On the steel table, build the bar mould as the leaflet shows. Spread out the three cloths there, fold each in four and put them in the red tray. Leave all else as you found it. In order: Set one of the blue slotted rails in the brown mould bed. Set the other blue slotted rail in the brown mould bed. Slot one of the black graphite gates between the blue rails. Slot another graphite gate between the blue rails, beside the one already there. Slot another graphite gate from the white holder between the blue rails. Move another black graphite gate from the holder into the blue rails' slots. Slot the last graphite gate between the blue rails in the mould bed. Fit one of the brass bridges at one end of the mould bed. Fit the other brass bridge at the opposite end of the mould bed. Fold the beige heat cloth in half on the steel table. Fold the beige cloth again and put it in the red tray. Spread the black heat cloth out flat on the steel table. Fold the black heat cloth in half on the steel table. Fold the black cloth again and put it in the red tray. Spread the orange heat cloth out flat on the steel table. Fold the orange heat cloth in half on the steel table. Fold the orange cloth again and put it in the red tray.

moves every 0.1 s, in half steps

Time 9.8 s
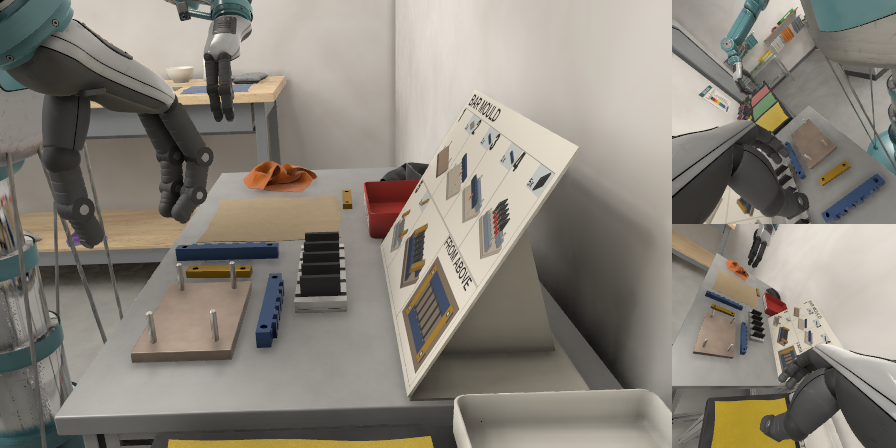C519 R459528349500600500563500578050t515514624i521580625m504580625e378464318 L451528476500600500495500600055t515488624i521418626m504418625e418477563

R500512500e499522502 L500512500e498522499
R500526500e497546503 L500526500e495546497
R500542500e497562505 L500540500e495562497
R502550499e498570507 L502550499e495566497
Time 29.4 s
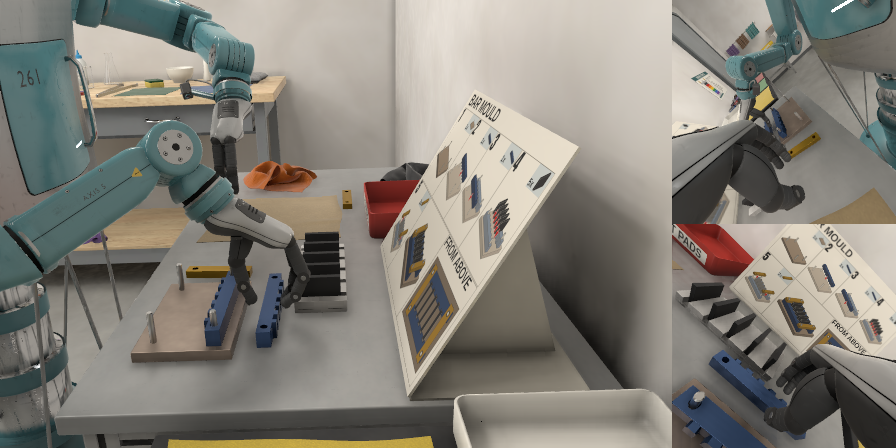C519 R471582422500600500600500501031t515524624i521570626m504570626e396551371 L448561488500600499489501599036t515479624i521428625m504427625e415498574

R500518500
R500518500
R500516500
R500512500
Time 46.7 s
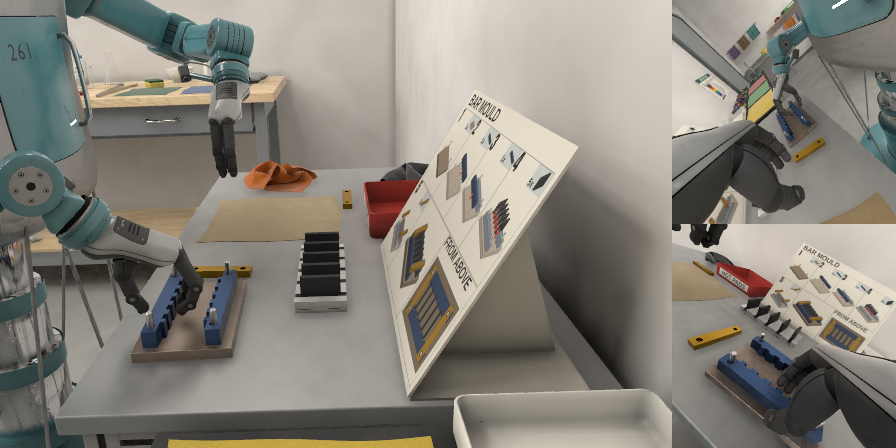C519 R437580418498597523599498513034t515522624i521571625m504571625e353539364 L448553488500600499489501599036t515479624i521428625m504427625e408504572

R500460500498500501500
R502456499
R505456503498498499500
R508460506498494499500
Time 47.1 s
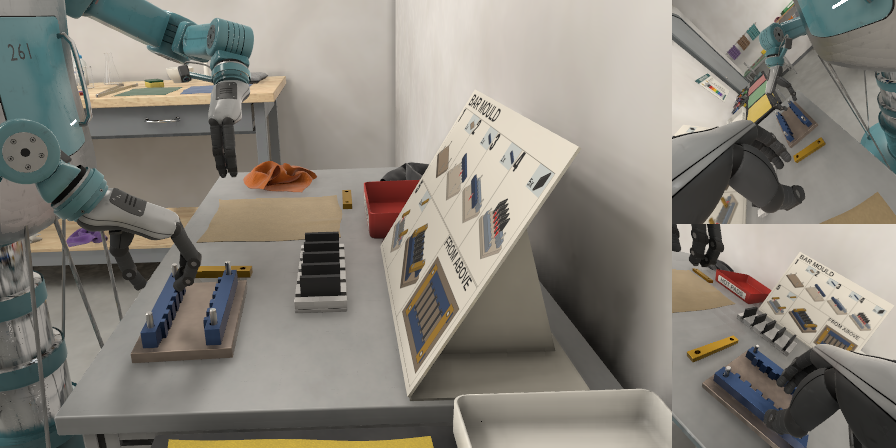C519 R437571418499598522599498514034t515522624i521571625m504571625e355540364 L448553488500600499489501599036t515479624i521428625m504427625e408504572

R514468513496488499500
R523478516493480498500
R531484523493474496500
R535488528491470496500
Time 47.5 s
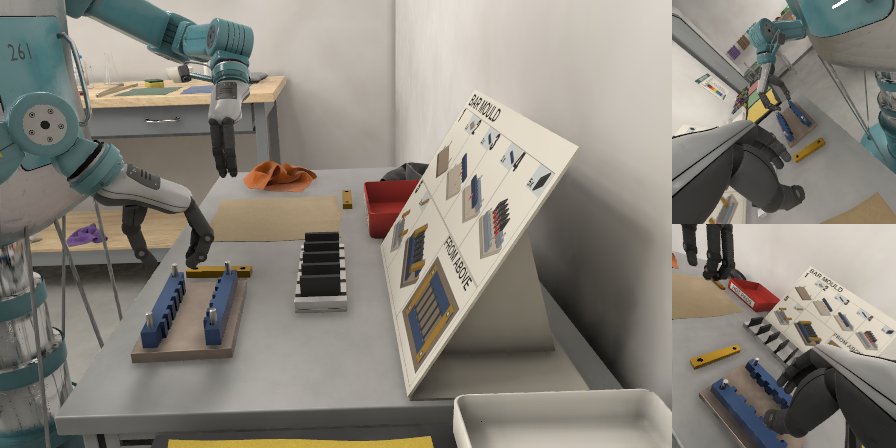C519 R442566422498598518596497527034t515522624i521571625m504571625e365542363 L448553488500600499489501599036t515479624i521428625m504427625e408504572

R535490530491468496500
R537490529491468496500
R537490529491468496500
R537490529491468496500
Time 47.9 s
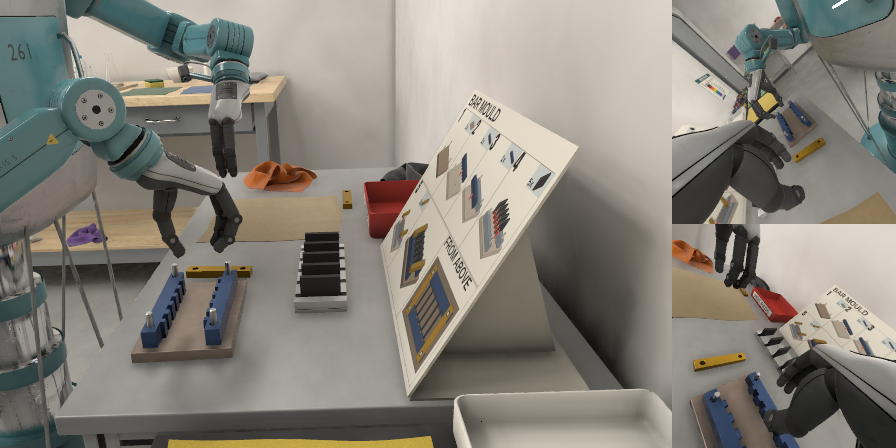C519 R449564428497600509587498548034t515522624i521571625m504571625e381543364 L448553488500600499489501599036t515479624i521428625m504427625e408504572

R537492529490466494500
R536492532490466494500
R536494534491468496500
R537496538493468498500
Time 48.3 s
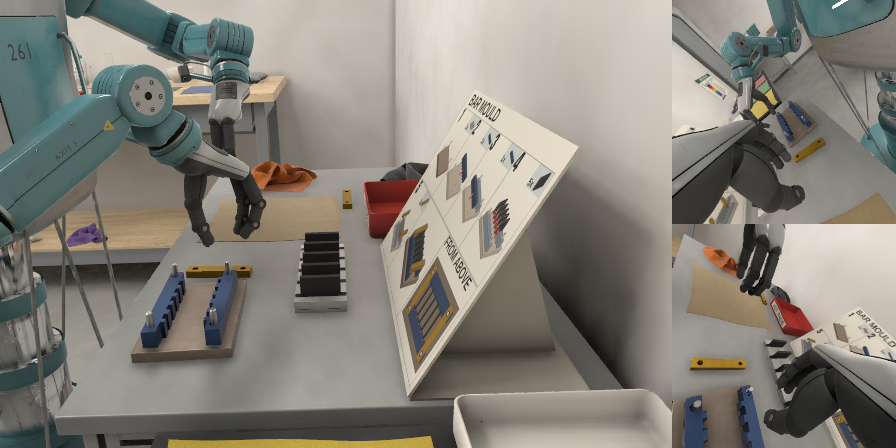C519 R457563434499600501573500568034t515522624i521571625m504571625e396541367 L448553488500600499489501599036t515479624i521428625m504427625e408504572

R539500543498468499500
R538504548499466498500
R539506552499466498500
R539508553500466500500
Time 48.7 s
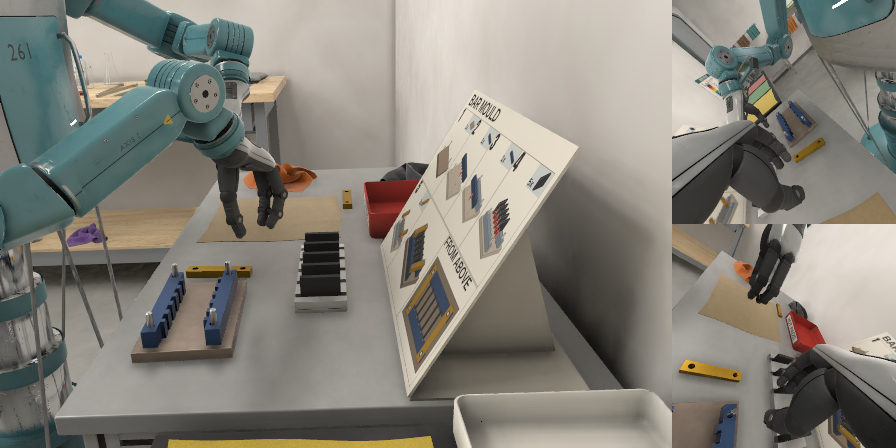C519 R465563444500600499554501584034t515522624i521571625m504571625e409538373 L448553488500600499489501599036t515479624i521428625m504427625e408504572

R540508555500466500500
R540508555502466499500
R539508553502466499500
R539508553500466500500
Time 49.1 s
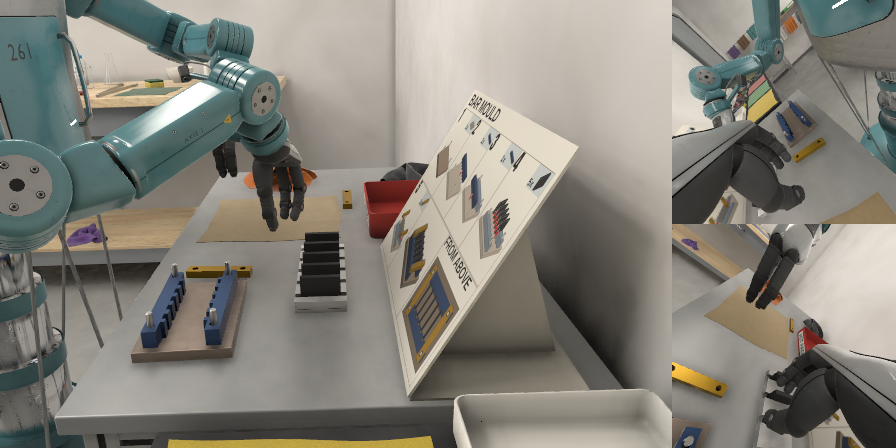C519 R474565455500600500531500595034t515522624i521571625m504571625e420533382 L448553488500600499489501599036t515479624i521428625m504427625e408504572

R539508553500466500500
R539510553500468500500
R536512550500470500500
R531514543502474499500
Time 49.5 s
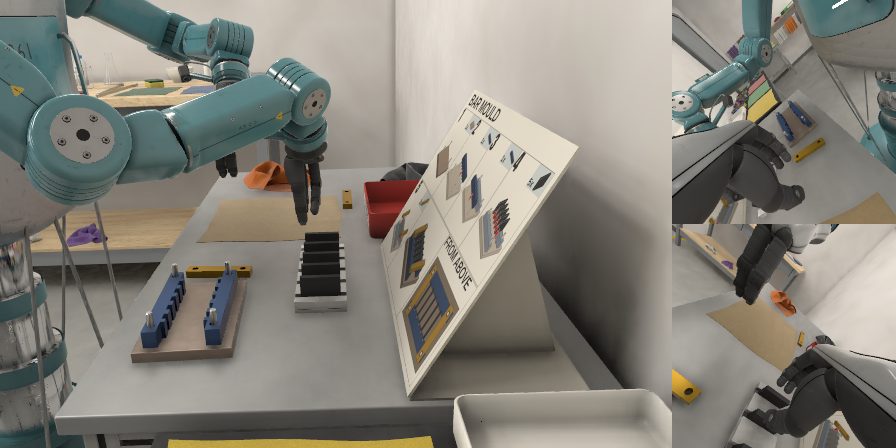C519 R481567465499600499510501599034t515522624i521571625m504571625e431524396 L448553488500600499489501599036t515479624i521428625m504427625e408504572

R524520533501482498500
R518524522499492498500e519472530
R514526515500496500500e516476521
R513524509e511482516
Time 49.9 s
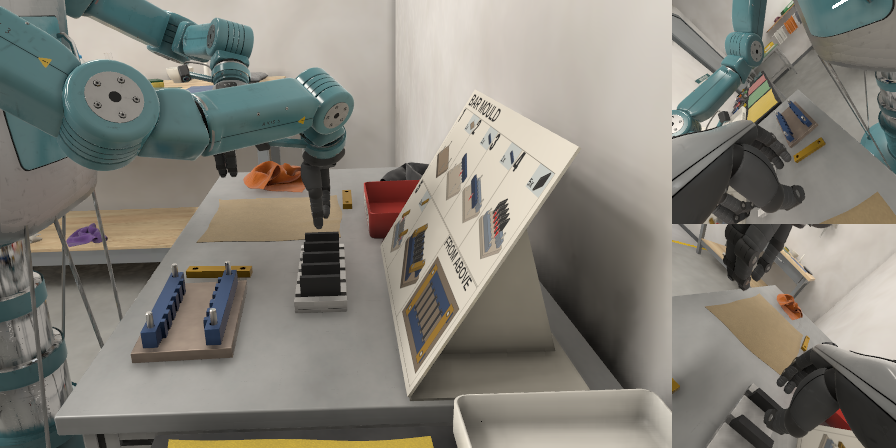C519 R486572472500600499499501600034t515522624i521571625m504571625e435518404 L448553488500600499489501599036t515479624i521428625m504427625e408504572

R506518507e505490511
R503510503e504492505
hold
R502502499
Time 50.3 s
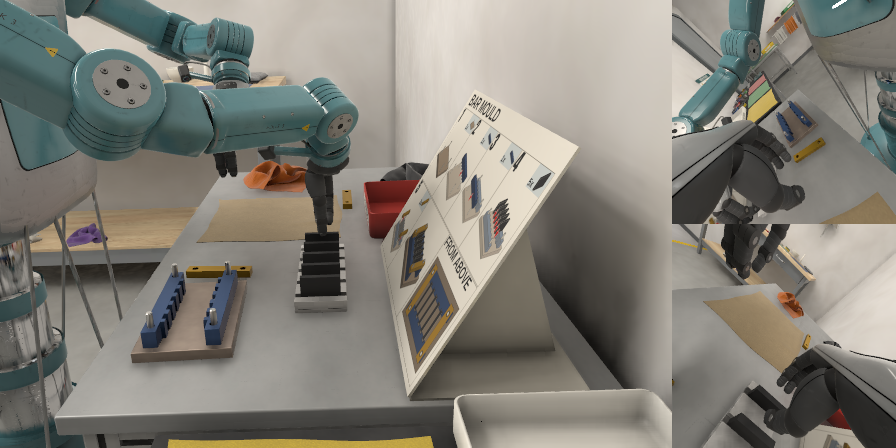C519 R487574473500600500498500600034t515522624i521571625m504571625e436516405 L448553488500600499489501599036t515479624i521428625m504427625e408504572

hold
hold
hold
R498504501t500504500i500495500m500496500
R498508501
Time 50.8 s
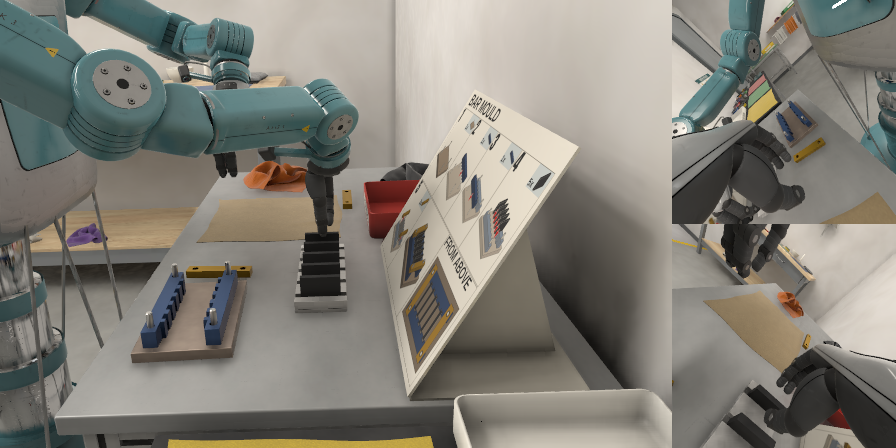C519 R487575473500600500499500600030t515524624i521569625m504569625e436516405 L448553488500600499489501599036t515479624i521428625m504427625e408504572

R498512501i501495500m500495500e504496499
R500516500t500503500i501496500m500496500e506494498
R502518499t500503500e502496501
R500516500i500499500e501498504
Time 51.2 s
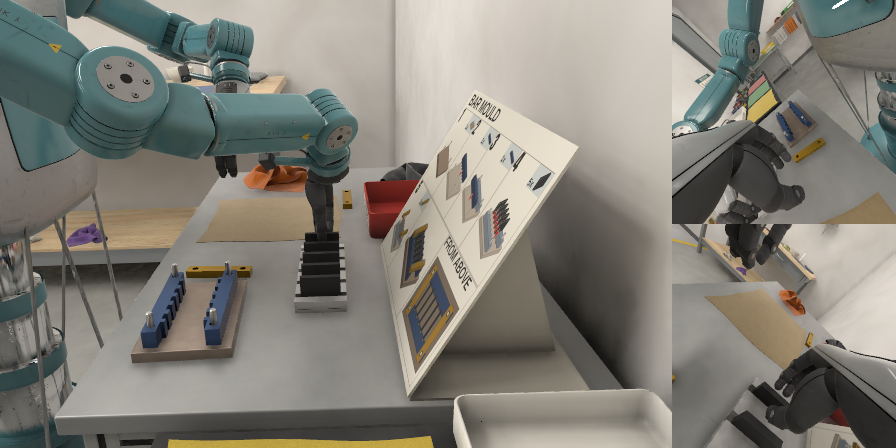C519 R487578473500600500499500600022t515527624i522564625m504565625e437516406 L448553488500600499489501599036t515479624i521428625m504427625e408504572

R500512500t500501500i499499500e501496504
R498510501t501506499i499495499m500498500e501496502
Rt500499500i500499500m500500501
Rt500504499i500497499m500498499
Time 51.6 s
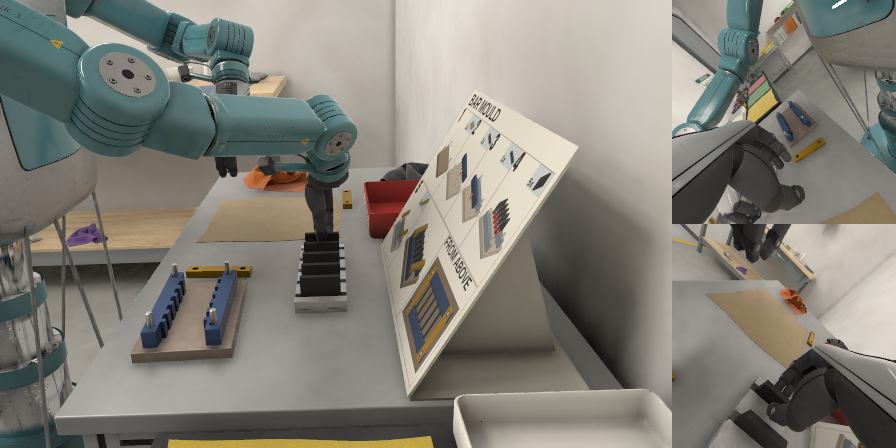C519 R487580473500600500499500600018t515530624i521562625m504564626e437515406 L448553488500600499489501599036t515479624i521428625m504427625e408504572

Rt500499501i500503501m500501500
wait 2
Rt500504500i500494500m500495500
Rt500505500m500495500
Rt500505500i500493500m500495500
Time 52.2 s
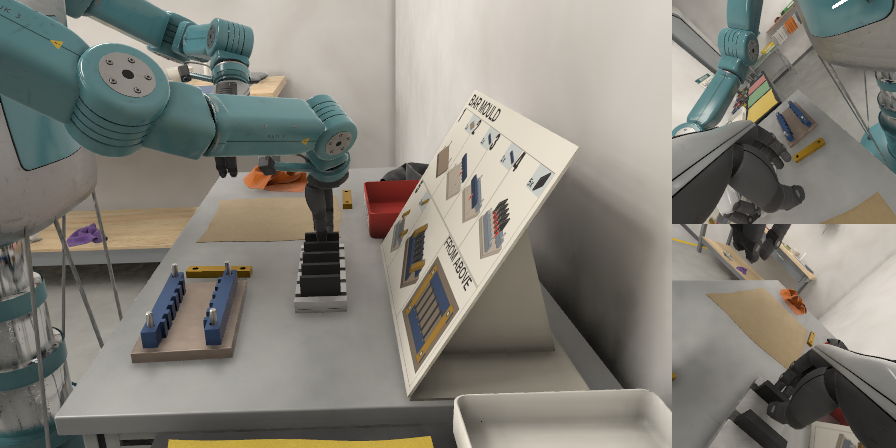C519 R487580473500600500499500600013t515532624i521560626m504561625e437515406 L448553488500600499489501599036t515479624i521428625m504427625e408504572

Rt500504500i500494500m500495500
Rt500504500i500494500m500495500
Rt500504500m500495500
Rt500499500i500498499m500495500
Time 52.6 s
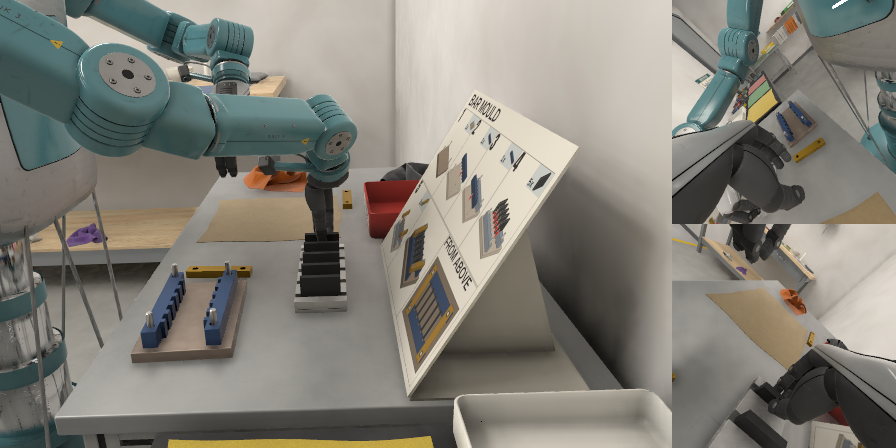C519 R487580473500600500499500600005t515535625i521555627m504556626e437515406 L448553488500600499489501599036t515479624i521428625m504427625e408504572

Rt500505498i500494498m500499499
Rt501513495i499490496m500498498
Rt502521493i499487495m500497497
Rt502520493i499486495m500495498
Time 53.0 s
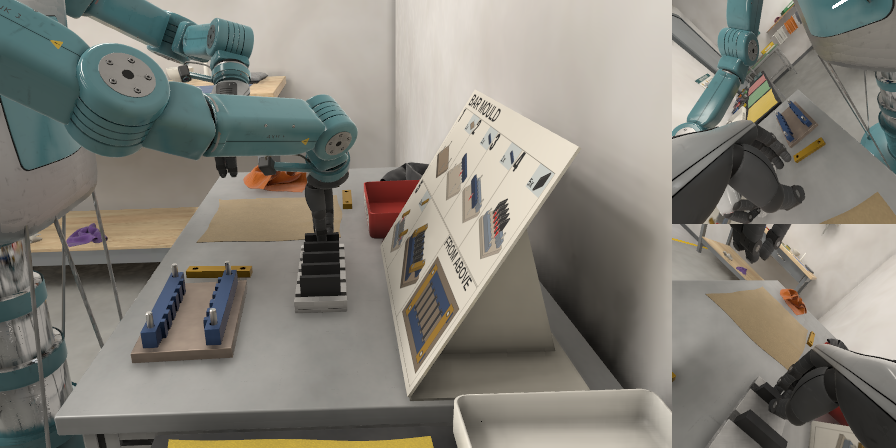C519 R487580473500600500499500600003t515536624i521554626m504555625e437515406 L448553488500600499489501599036t515479624i521428625m504427625e408504572

Ri499486494
Rt502517494m501494498
Ri498485494m501494497
hold
hold
